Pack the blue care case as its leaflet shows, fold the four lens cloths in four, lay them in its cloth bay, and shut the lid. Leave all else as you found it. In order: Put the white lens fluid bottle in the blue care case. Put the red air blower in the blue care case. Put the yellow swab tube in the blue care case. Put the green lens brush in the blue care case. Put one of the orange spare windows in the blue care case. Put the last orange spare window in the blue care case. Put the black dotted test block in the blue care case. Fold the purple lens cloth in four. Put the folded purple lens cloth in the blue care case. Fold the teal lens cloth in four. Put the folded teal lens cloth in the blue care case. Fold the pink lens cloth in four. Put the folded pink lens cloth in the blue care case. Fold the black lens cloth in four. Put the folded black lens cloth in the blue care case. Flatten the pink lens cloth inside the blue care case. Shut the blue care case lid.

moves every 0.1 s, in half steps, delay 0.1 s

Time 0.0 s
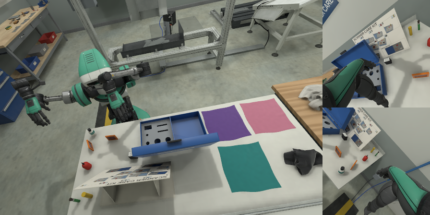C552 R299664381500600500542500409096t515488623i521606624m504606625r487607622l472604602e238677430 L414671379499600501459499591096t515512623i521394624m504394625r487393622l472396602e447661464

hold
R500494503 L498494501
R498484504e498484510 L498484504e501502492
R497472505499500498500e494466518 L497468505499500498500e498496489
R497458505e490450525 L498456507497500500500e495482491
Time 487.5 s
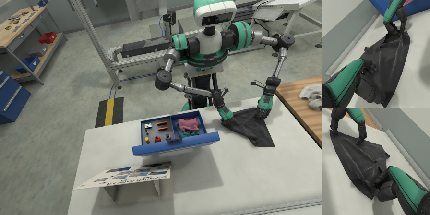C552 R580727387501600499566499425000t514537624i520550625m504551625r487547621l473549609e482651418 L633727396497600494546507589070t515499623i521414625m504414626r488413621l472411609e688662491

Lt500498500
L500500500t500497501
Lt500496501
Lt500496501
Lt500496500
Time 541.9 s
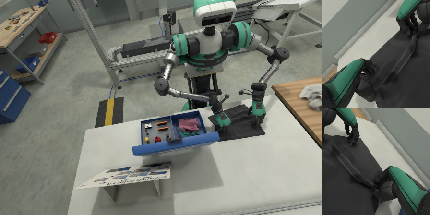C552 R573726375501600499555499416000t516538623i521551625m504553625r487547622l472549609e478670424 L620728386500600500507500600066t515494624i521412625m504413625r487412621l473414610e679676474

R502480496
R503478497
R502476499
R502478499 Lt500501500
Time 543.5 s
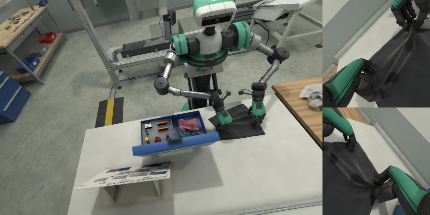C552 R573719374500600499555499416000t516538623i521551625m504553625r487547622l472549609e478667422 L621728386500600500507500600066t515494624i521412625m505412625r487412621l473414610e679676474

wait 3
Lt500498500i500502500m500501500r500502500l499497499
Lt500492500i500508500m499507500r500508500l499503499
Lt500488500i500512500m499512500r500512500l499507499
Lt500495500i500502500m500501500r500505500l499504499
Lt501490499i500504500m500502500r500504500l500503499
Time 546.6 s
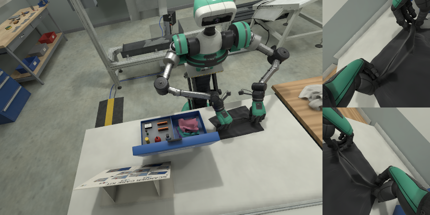C552 R573719374501600499555499416000t516538623i520551625m504553625r487547622l472549609e478667422 L621728386500600500507500600005t517459621i521441624m504437624r487439621l473437609e679676474

Lt499503501r500503500l500503500
Lt499504502i500499501m500500501
Lt499505502i500498501
L500502500l500501500
Lm500500501r500501500l500501500
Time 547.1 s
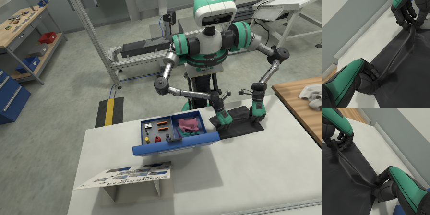C552 R573719374501600499555499416000t516538623i520551625m504553625r487547622l472549609e478667422 L620728386500600500507500600010t515464623i521440625m504438625r487443621l473441609e679676474

Lt500499500i500501500m500501500l500501500
Lt501495498i500503499m500502499r500501500l500501500
Lt501489496i500506498m500504499r500501500
hold
L500500500t500494498
Ll500501500
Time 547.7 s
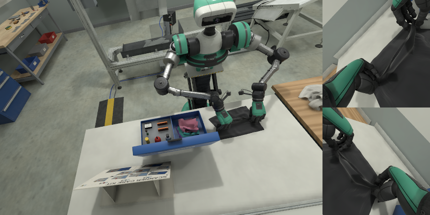C552 R573719374500600499555499416000t516538623i520551625m504553625r487547622l472549609e478667422 L620728386500600500507500600000t516457621i521443624m504442624r487444621l473441609e679676474

Lr500501500
L500498500
hold
Li499504499
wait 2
R501490502 L500488500t501495499m500501500l500501500
R501480502 L501476502
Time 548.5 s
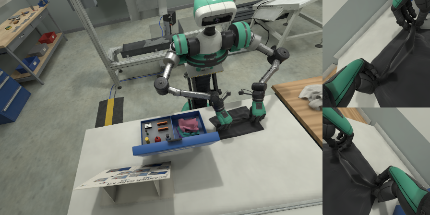C552 R573719374500600499555499416000t516538623i520551625m504553625r487547622l472549609e478667422 L620728386500600500507500600000t515457621i521443624m504442624r487445621l473442609e679676474

R498468501 L501462502i500505499r500501500
R497462503501500502500 L500452500t501495498m500501500l500501500
R495458504 L498446501t501494498r500501500
R495458507504500502500 L498448504i500506498m500501500r500501500
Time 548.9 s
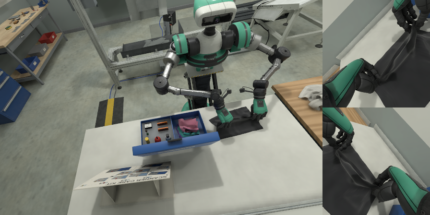C552 R573713374500600500555500416000t516538623i520551625m504553625r487547622l472549609e478664422 L620720386500600500507500600000t515457622i521443625m504443624r487445621l473444609e680673473

R494458508505500503500 L495448507503500500500m500501500r500501500l500501500
R492458509507498505500 L495448507504500499500r500501500
R491458508505498503500 L492448509507498499500m500502500
R491460511505498503500 L491448511507498499500t501493498
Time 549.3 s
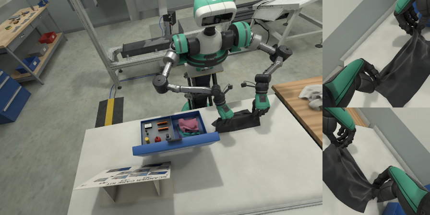C552 R572704376498600503555504417000t515539623i520552625m504550624r487547622l472549609e477660421 L620709387500600502507498600000t516457622i521443625m504444624r487447621l473445609e680670471

R488464513505500503500 L489452515507498499500e497482481
R487468516507500505500 L487456516507500499500i499507498r500501500l500501500
R486472520507498505500 L484460522508498501500t501493497m500502499
R484478524510496505500 L481466527510498499500r500501500
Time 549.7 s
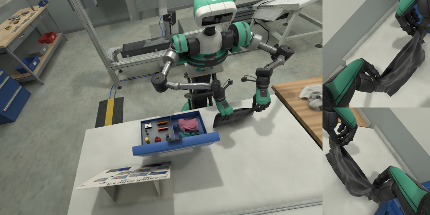C552 R569697379495600507556509417000t515539623i520552625m504550624r487547622l472549609e476656421 L617700390500600507506493600000t516456622i521443625m504444624r487447621l473445609e680667468

R479484528510496505500 L479474531510498499500t501492497r500501500l500501500
R478486530508496506500 L478480535510496499500
R478488532507496505500 L473486539510496499500
R479490534508498506500 L473490542510496499500
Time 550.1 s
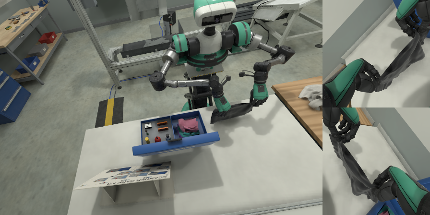C552 R565694385491599512558515420000t515539623i520552625m504550624r487547622l472549609e473655422 L613695397500599514503486599000t515456622i521443625m504445624r487448621l473446609e678667465

R478492535508498506500 L473492542513498500500
R479492534508496506500 L473492542513496500500
R478492530508496503500 L476492539510496499500
R481492527508498503500 L476492536508498501500
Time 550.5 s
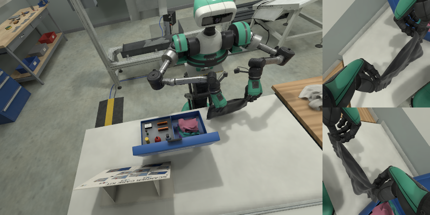C552 R560692392487598517559522422000t515539623i520552625m504550624r487547622l472549609e469653424 L607693406500598522500478598000t515456622i521443625m504445624r487448621l473446609e676667462

R486494523507498505500 L481494527507498499500
R490496516 L486494520506498500500
R494498508 L494498511
R497498503 L498498504
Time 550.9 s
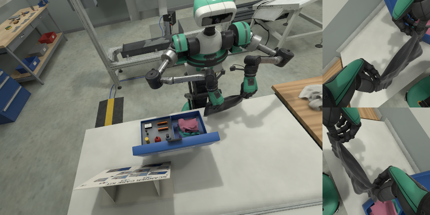C552 R557691396484597520559526423000t515539623i520552625m504550624r487547622l472549609e468653425 L603692411499597526499474597000t515456622i521443625m504445624r487448621l473446609e675668460

L500500500502500499500
hold
L500500500
hold
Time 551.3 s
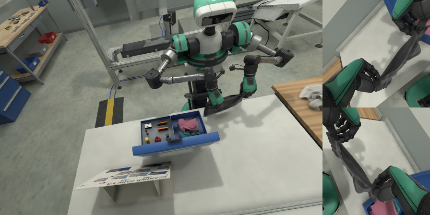C552 R557691396484597520559526423000t515539623i520552625m504550624r487547622l472549609e468653425 L603692412500596526499474596000t515456622i521443625m504445624r487448621l473446609e675668459

hold
hold
hold
hold
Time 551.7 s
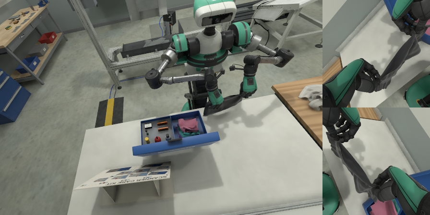C552 R557691396484597520559526423000t515539623i520552625m504550624r487547622l472549609e468653425 L603692412500596526499474596000t515456622i521443625m504445624r487448621l473446609e675668460

hold
hold
hold
hold
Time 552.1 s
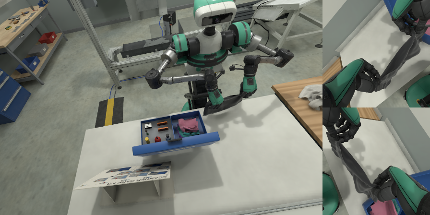C552 R557691396484597520559526423000t515539623i520552625m504550624r487547622l472549609e468653425 L603692412500596526499474596000t515456622i521443625m504445624r487448621l473446609e675668460

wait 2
R500510500501500502500 L500510500501500502500
R500522500505500503500 L500520500504500502500
R500532500507500505500 L500530500507500499500
R500534500507500505500 L500534500507500499500
R500534497507500505500 L500534497508500501500
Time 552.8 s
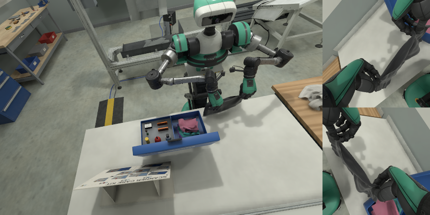C552 R557696396482595524558530424000t515539623i520552625m504550624r487547622l472549609e469655424 L603696412500596529499471596000t515456622i521443625m504445624r487448621l473446609e674670460

R500530494507500505500 L502532493508500501500
R502526487505500506500 L504528489507500499500
R504524483504500505500 L506524482507500499500
R508520475505500503500 L508518475507500499500
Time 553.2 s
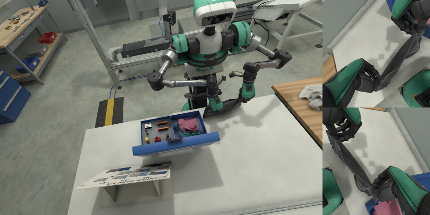C552 R557702395478594528557535426000t515539623i520552625m504550624r487547622l472549609e472657423 L604703410500594535499465594000t515456622i521443625m504445624r487448621l473446609e673672460

R509516471505500503500 L509514471508500501500i500508497e494496490
R509514468505500506500 L509512468508500501500
R509512468504500505500 L511512467506500500500
R511512467504500505500 L511514467504500499500
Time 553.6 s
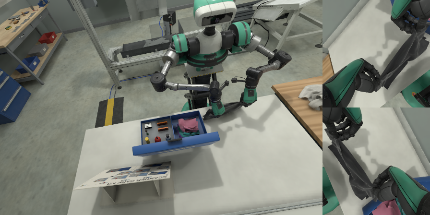C552 R559705389475592532556540427000t515539623i520552625m504550624r487547622l472549609e478657420 L606706404499591541499459591000t515456622i521443625m504445624r487448621l473446609e671671457

R511512467 L511512467503500500500
R511512467501500502500 L509512468
R509512468 L509512468500500500500
R509514468 L512512468
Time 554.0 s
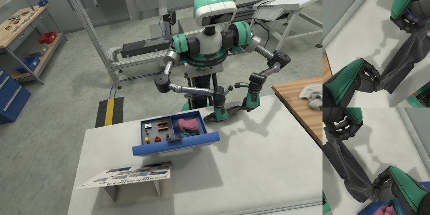C552 R561708382474590534555543428000t515539623i520552625m504550624r487547622l472549609e483658418 L608709398499591542499458591000t515456622i521443625m504445624r487448621l473446609e669672455

R511514470 L512512468
R511514470 L511514470
R511514470i500492497 L508516469
R508516469 L509516471
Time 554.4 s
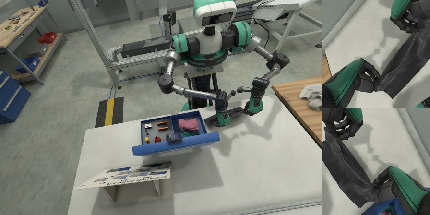C552 R564711376474590534555543428000t515539623i520552625m504550624r487547622l472549609e488659417 L610711391499591543499457591000t515456622i521443625m504445624r487448621l473446609e667672453

R508518472 L509518471
R508520472 L509520471
R509520474 L509520474
R509522474 L509522474
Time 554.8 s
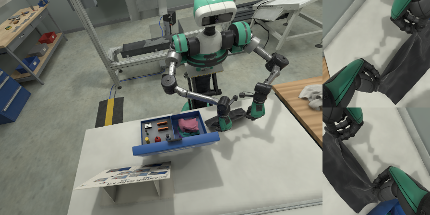C552 R565715370474590534555543428000t515539623i521552625m504550624r487547622l472549609e493660416 L612715385499591542499458591000t515456622i521443625m504445624r487448621l473446609e665673452

R509522474 L509522474
R509524474 L509524474
R506524474 L509522474
R508522475 L508522475
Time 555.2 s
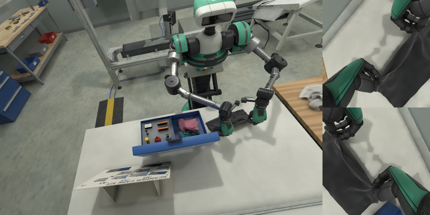C552 R568720364474590534555543428000t515539623i521552625m504550624r487547622l472549609e499661415 L614720380499591542499458591000t515456622i521444625m504445624r487448621l473446609e663674450

R507520478 L509520477
R506516482m500498500 L507518481
R505512485 L504514486
R502506490 L502506493
